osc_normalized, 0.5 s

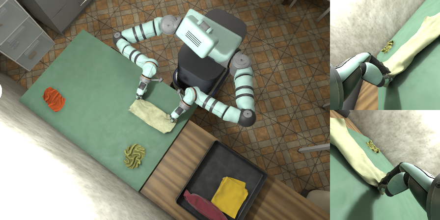R 602 -141 30, 36 3 -93, 93 8 36, 0, tips 13 28 103, 17 33 102, 3 37 104. L 602 81 29, 35 -4 -93, -93 8 -36, 0, tips 12 -26 104, 17 -36 103, 4 -34 103. Base. Camera 823 202 1245, -20 -15 -97, -57 82 -1

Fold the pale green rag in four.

[-0.107, 0.000, -0.054, 0.002, -0.036, 0.001, 1.00, 0.000, 0.000, 0.000, 0.000, 0.000, 0.000, 0.000, 0.000, 0.000, -0.115, 0.000, -0.051, -0.003, -0.037, -0.001, 1.00, 0.000, 0.000, 0.000, 0.000, 0.000, 0.000, 0.000, 0.000, 0.000, 0.000, 0.000, 0.000]
